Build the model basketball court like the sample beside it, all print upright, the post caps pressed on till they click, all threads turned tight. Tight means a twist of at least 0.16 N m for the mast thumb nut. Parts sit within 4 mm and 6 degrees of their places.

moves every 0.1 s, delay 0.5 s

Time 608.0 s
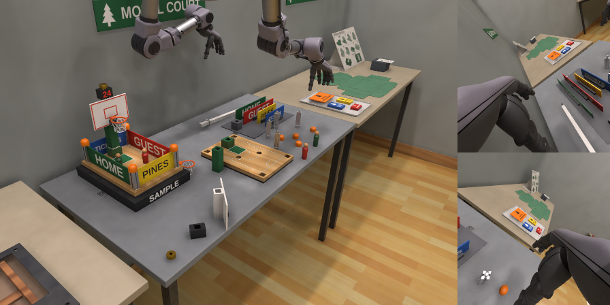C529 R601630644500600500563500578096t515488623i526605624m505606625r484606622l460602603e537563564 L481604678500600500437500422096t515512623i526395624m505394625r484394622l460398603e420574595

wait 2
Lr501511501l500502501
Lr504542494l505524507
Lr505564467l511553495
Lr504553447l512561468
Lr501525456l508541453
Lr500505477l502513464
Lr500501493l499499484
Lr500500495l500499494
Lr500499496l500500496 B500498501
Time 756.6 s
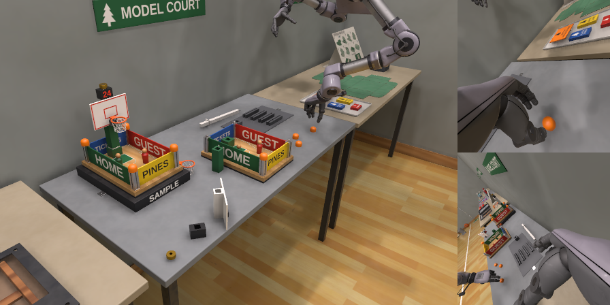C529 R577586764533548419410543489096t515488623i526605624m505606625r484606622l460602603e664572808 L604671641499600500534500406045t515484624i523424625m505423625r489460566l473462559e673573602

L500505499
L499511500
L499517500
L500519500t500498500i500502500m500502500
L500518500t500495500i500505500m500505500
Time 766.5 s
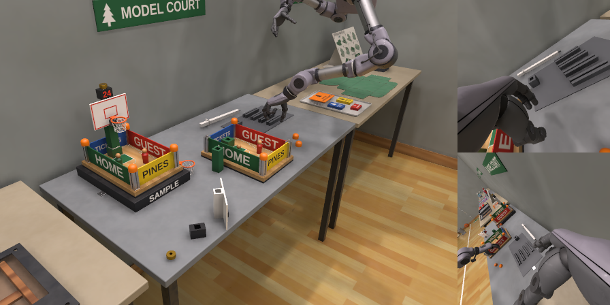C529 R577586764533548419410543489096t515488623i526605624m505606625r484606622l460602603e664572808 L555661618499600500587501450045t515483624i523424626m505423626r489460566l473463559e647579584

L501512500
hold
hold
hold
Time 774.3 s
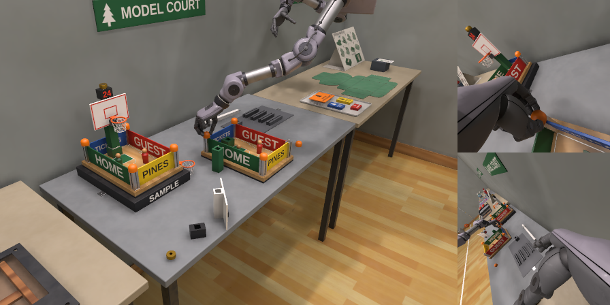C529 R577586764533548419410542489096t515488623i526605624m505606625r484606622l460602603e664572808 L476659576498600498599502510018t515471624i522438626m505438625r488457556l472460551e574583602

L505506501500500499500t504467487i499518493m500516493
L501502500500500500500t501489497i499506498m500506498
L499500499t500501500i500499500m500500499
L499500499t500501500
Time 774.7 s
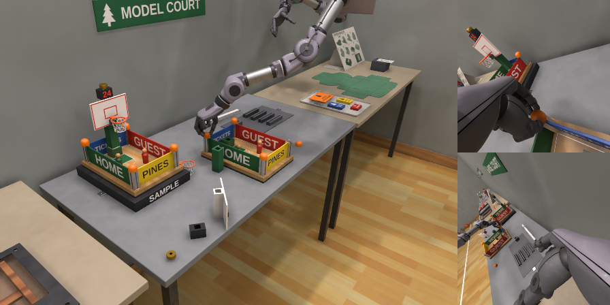C529 R577586764533548419410542489096t515488623i526605624m505606625r484606622l460602603e664572808 L476660576497600498599503510018t515471624i522438626m505438625r488457556l472460551e576584602

Lt500501500m500499500
Li500499500m500499500
L500499500t500502500i500497500m500496500
L500492500t500506500i501492500m500492500r500501503l500501502
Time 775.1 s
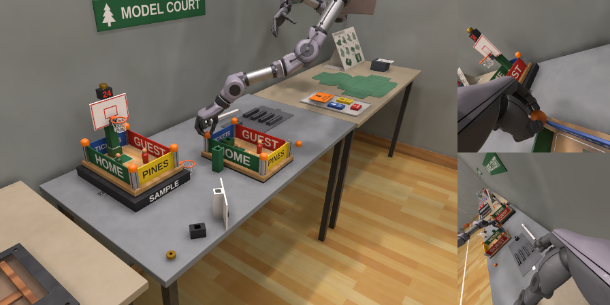C529 R577586764533548419410543489096t515488623i526605624m505606625r484606622l460602603e664572808 L477659576497600498599503510019t515471624i522438626m505438626r488457556l472460551e575584601

L502482500t500502500i500496499m500496500r500502505l500501504
L508469500500498500500t500503500i500495499m500496500r500502506l501502505
L517462503500495500500t500504500i500495500m500495500r500501506l500502505
L534473508500490500500t500507500i501492500m500492500r500501505l500501504
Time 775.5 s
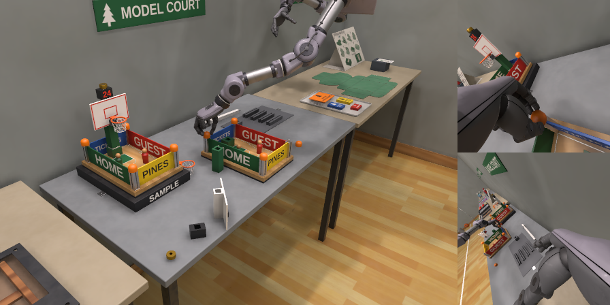C529 R577586764533548419410543489096t515488623i526605624m505606625r484606622l460602603e664572808 L476659576497600498599503510022t515474624i522436626m505436625r488457556l472460551e575583601

L548492512501486500500t500505500r500500504l500500503
L556507514501485500500l500500502
L555511513501484499500i500499500m500499500
L555512513501484499500
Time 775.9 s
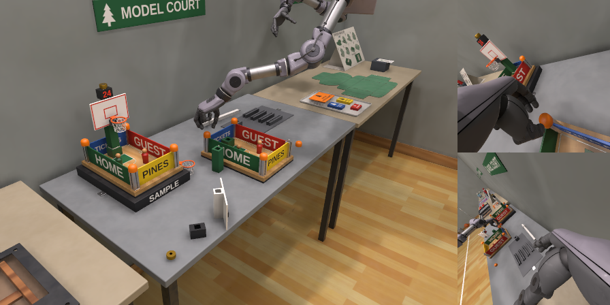C529 R577586764533548419410543489096t515488623i526605624m505606625r484606622l460602603e664572808 L478649576497600498599503512032t515477624i523430625m505430625r489459561l473462555e580584596

L555513513501484499500
L556514513501484499500
L554513513501484500500
L555512513501484500500
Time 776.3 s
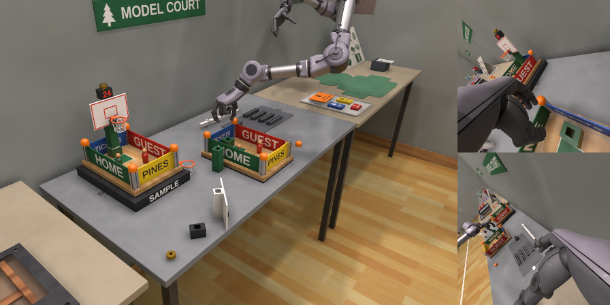C529 R578586764533548419410543489096t515488623i526605624m505606625r484606622l460602603e664572808 L498646582497600497595504531045t515483624i523423625m505423625r489460566l473462559e601584585

L555512513501485499500
L556512513501484499500
L556512513501484499500
L556513513501484499500
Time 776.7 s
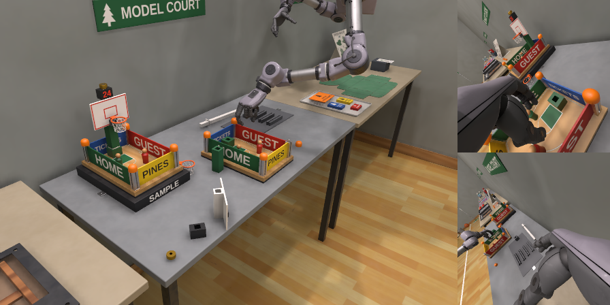C529 R577586764533548419410543489096t515488623i526605624m505606625r484606622l460602603e664572808 L521651588498600498585503553045t515483624i523423625m505423625r489460566l473463559e620586584

L554512513501484499500
L555512513501484499500
L552514512500485499500
L543521510500488499500
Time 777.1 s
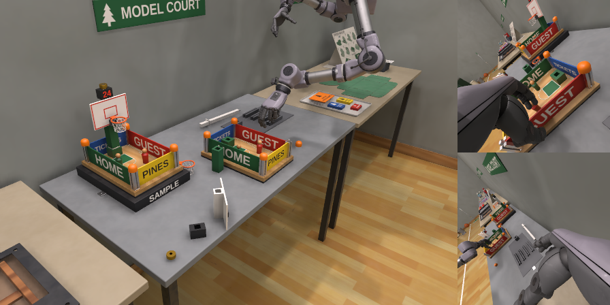C529 R577586764533548419410543489096t515488623i526605624m505606625r484606622l460602603e664572808 L545656593498600499570502571045t515483624i523423625m505423625r489460566l473463559e638587591

L532527508501491500500
L517527504501495500500
L506521501
L500512500
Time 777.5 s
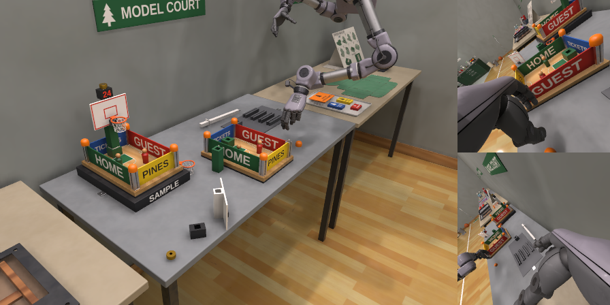C529 R578586764533548419410543489096t515488623i526605624m505606625r484606622l460602603e664572808 L568660599499600500552501585045t515483624i523423625m505423625r489460566l473463559e656587603

hold
hold
L499500500
hold
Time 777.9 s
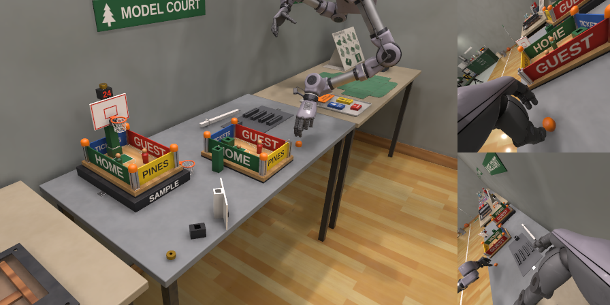C529 R578586764533548419410543489096t515488623i526605624m505606625r484606622l460602603e664572808 L579671602499600500542500591045t515483624i523423625m505423625r489460566l473463559e663587613

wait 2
L500505500
L499511501
L499516501
L500519501t500498500i500501500m500502500
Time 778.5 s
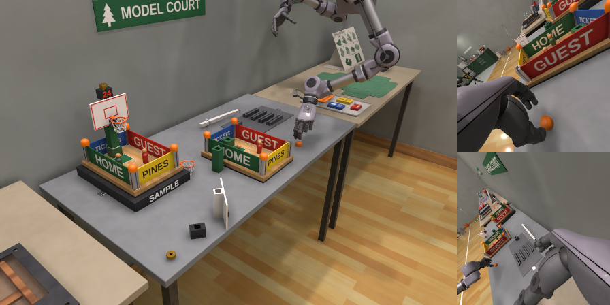C529 R577586764533548419410543489096t515488623i526605624m505606625r484606622l460602603e664572808 L579673602500600500542500591045t515483624i523423625m505423625r489460566l473463559e662588614

L501517500t500495500i500505500m500505500
L500513500
L500507500i500501500m500501500
Lt501488498i500505499m500505498r500500498l500500499
Lt500501500i500501500m500501500r500500501l500500501
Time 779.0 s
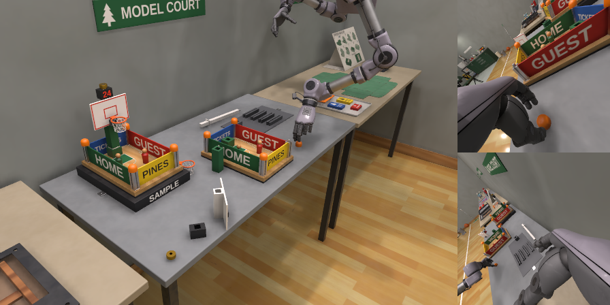C529 R577586764533548419410543489096t515488623i526605624m505606625r484606622l460602603e664572808 L579677602500600500542500591045t515483624i523423625m505423625r489460566l473463559e660589615

Lt501494499i500505499m500505499r500500499l500500499
Lt500503501i500499501m500499501r500500501l500500501
Lt500498501i500503501m500503501
Lt500499501i500503501m500503501
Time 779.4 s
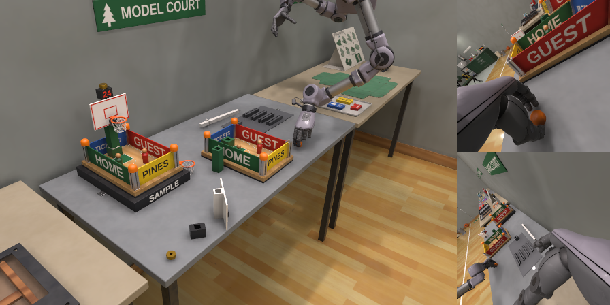C529 R577586764533548419410543489096t515488623i526605624m505606625r484606622l460602603e664572808 L579683602500600500542500591036t515479624i523427625m505427625r489460566l473463559e658591616

Lt500497500i499505500m500504500
Lt500495500i499507500m500505500
Li499506500m500505500
Lt500501500i499506500m500502500
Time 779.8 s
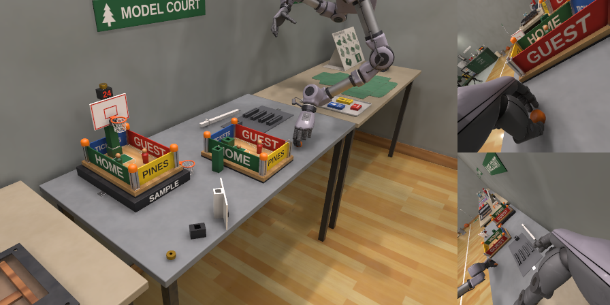C529 R577586764533548419410543489096t515488623i526605624m505606625r484606622l460602603e664572808 L579683602500600500542500591029t515474624i523430625m505430625r489460565l473463559e658591616

Lt501492497i500504498m500503498l500500499
Lt502480493i499508496m500507496r500500497l500500498
Lt503473491i499510496m500510496l500500497
Lt502480494i499509497m500508497r500500497
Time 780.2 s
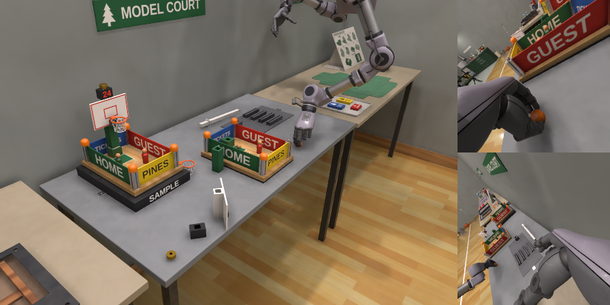C529 R577586764533548419410543489096t515488623i526605624m505606625r484606622l460602603e664572808 L579683602500600500542500591022t515472625i522435626m505434626r489460566l473463560e658591616

L499499500i499510497r500500497l500500498
L500493500i499511497m500510496l500500498
L499485499t502481494r500500497l500500498
L498476496r500499497l500500498
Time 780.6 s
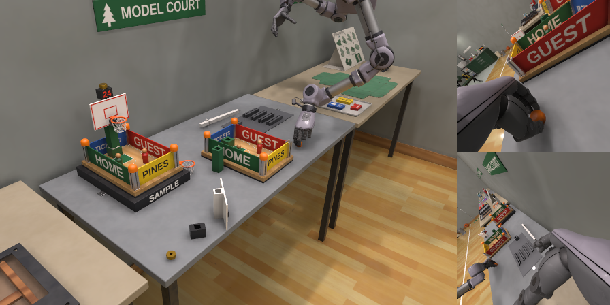C529 R577586764533548419410543489096t515488623i526605624m505606625r484606622l460602603e664572808 L579683602500600500542500591019t515471624i522437625m505436625r489460564l473463558e658591616

L495469490499499499500t502480493i499512496l500499498
L488467479t502479493m500511496r500499497l500499498
L482469468t502477492i499513495m500511495l500499498
L479470462500500500500t503476491m500512494r500499498l500499498
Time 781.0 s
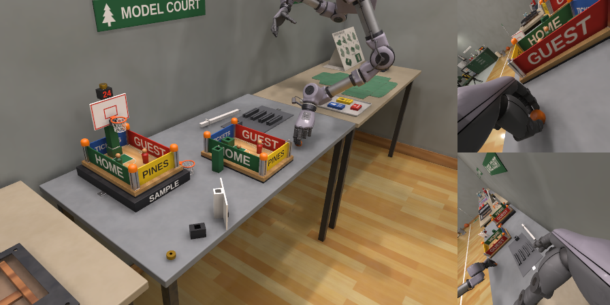C529 R577586764533548419410543489096t515488623i526605624m505606625r484606622l460602603e664572808 L579680602499600500542500591019t515470624i522437625m505436625r489460561l473463556e659590616

L479470461t503475491
L479471462i499513496r500499499l500499499
L480472463500499500500t504474490m500513494l500499499
L480474463m500513495
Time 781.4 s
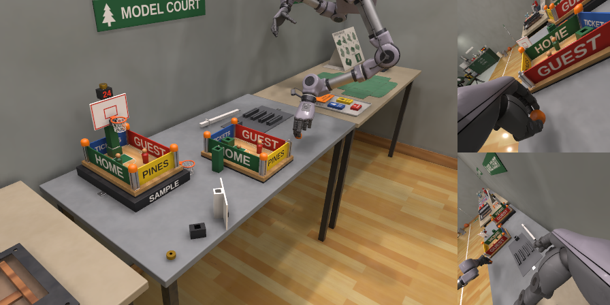C529 R578586764533548419410543489096t515488623i526605624m505606625r484606622l460602603e664572808 L576668596500600499541500591019t515470624i522437625m505436625r488458557l473462553e660587609

L481478465i499514495
L487493478
L495506491
L500509500
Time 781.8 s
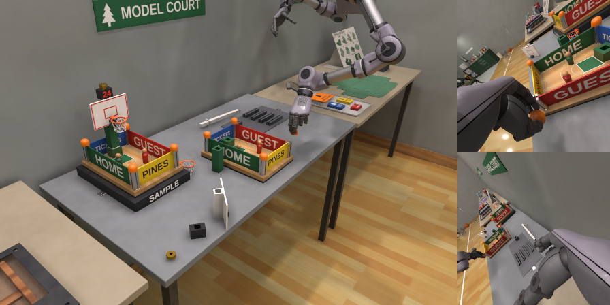C529 R577586764533548419410543489096t515488623i526605624m505606625r484606622l460602603e664572808 L567656580500600500541500591018t514470624i522437625m505436625r488457556l472461551e651577584

L500504500
hold
hold
hold
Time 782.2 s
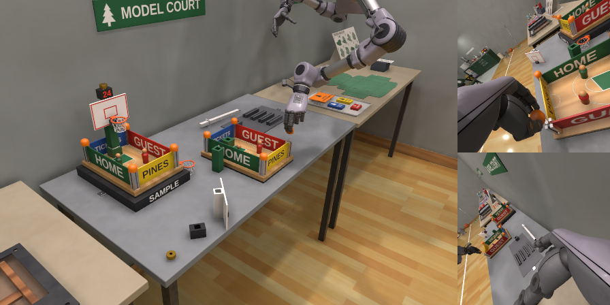C529 R577586764533548419410543489096t515488623i526605624m505606625r484606622l460602603e664572808 L561649568500600500541500591018t515469624i522437625m505435625r488457556l472460551e637560564

L500507500500500501500t506465483i498520492m500519490
L499513499t506462482i498521492m500520490
L499515500501500501500t506461481i498523491m500522490
L499513500m500522489
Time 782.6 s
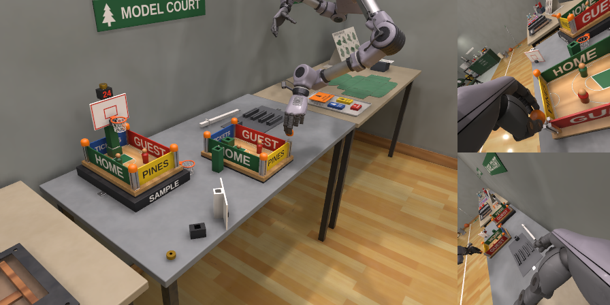C529 R577586764533548419410543489096t515488623i526605624m505606625r484606622l460602603e664572808 L561651568500600500541500591018t515469624i522437625m505435625r488457556l472460551e638562566

L500510500500500501500
L500508500
L500504500
hold
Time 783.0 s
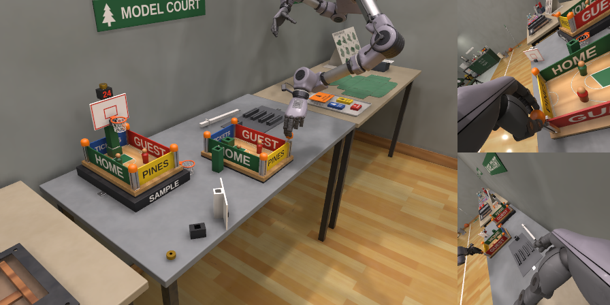C529 R578586764533548419410543489096t515488623i526605624m505606625r484606622l460602603e664572808 L561655568499600500541500591018t515469624i522437625m505435625r488457556l472460551e640566569

hold
L502505500
L504508499t507460480
L507511498
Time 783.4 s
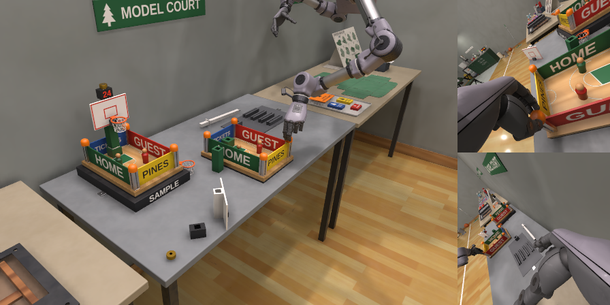C529 R578586764533548419410543489096t515488623i526605624m505606625r484606622l460602603e664572808 L560659568498600500541500591017t515469624i522438625m505436625r488457556l472460551e641570573

L509514497
Lt506460480m500520490
hold
hold
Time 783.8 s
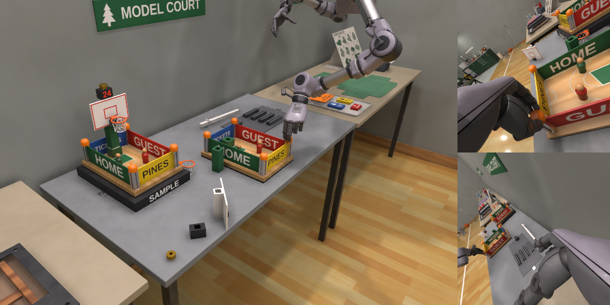C529 R577586764533548419410543489096t515488623i526605624m505606625r484606622l460602603e664572808 L560659568498600500541501591017t514469624i522438625m505436625r488457556l472460551e641571573

L505507499500499499500
L502502500500499500500t504468486i499517493m500516493
L500500500t501489497i500506498m500506498
L500500500500500500500t500501500i500499500m500500499
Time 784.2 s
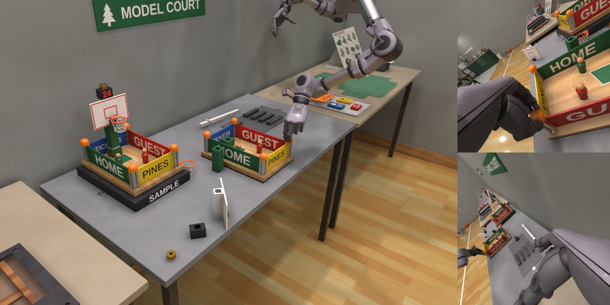C529 R577586764533548419410543489096t515488623i526605624m505606625r484606622l460602603e664572808 L561659567497600500541501591018t515470624i522438625m505436625r488457556l472460551e642570574

Lm500499500
L500500500t500501500
Li500499500m500499500
L500499500t500502500i500497500m500497500
L500493500t501506500i501492500m500493500r500501503l500501502
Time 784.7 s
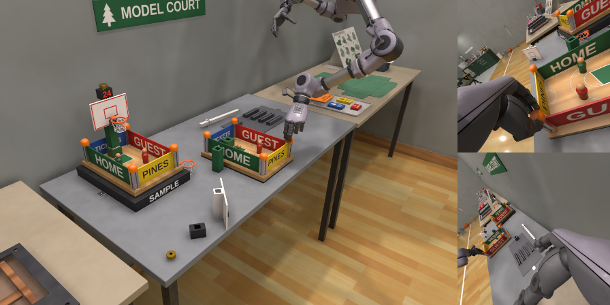C529 R577586764533548419410543489096t515488623i526605624m505606625r484606622l460602603e664572808 L561659567497600500541501591018t514470624i522438625m505436625r488457556l472460551e642570573

L499485501499501500500t501503500i500497500m500497500r500502505l500501504
L494478508499505500500t500504500i500496500m500496500r500501505l501502505
L488477518499509500500t500501500m500499500r500501505l500501505
L481487528498514500500r500501505l500501504
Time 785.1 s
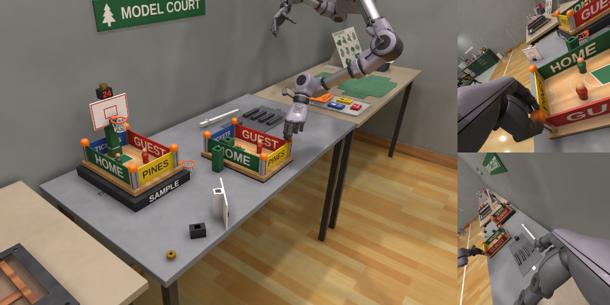C529 R577586764533548419410543489096t515488623i526605624m505606625r484606622l460602603e664572808 L561659567497600500541501591023t514472624i522436626m505434625r488457556l472460551e642570573

L477499535497517499500m500501500l500500503
L476507539497518499500r500501503
L475508539497519500500l500500501
L475507537497519500500r500500501
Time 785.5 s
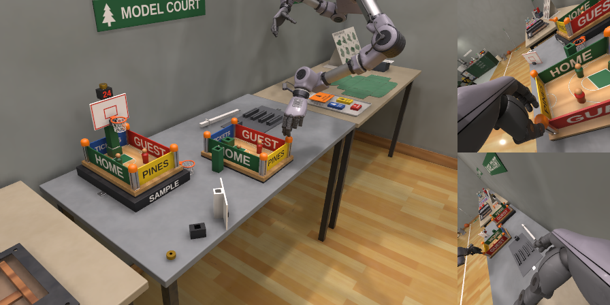C529 R577586764533548419410543489096t515488623i526605624m505606625r484606622l460602603e664572808 L559652570497600499545502589032t515477624i522430626m505429625r488459560l473462555e640565569

L476507537497519500500
L476507538497519500500l500500501
L476507538497519500500
L476506536497519499500
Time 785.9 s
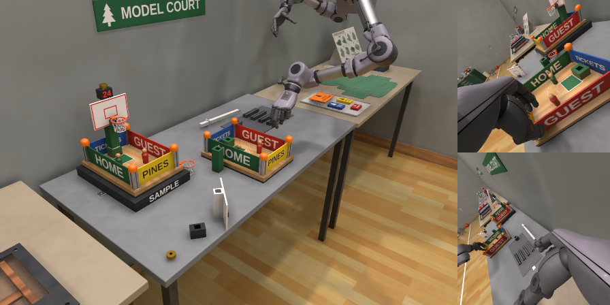C529 R578586764533548419410543489096t515488623i526605624m505606625r484606622l460602603e664572808 L549651584498600496566505575033t515477624i523429626m505429625r489460565l473462559e641576579

L476506537497519499500
L476507538497519500500
L476507538497519500500
L476506536497518500500
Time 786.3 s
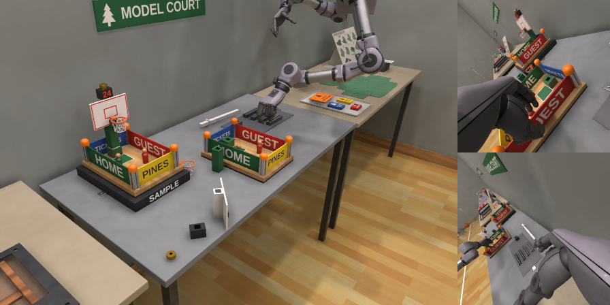C529 R577586764533548419410543489096t515488623i526605624m505606625r484606622l460602603e664572808 L539654600497600492584507554033t515477624i523429626m505430625r489460566l473462559e640590596

L476506536498518500500
L476507538498519499500
L477506537497519499500
L476506537497519500500
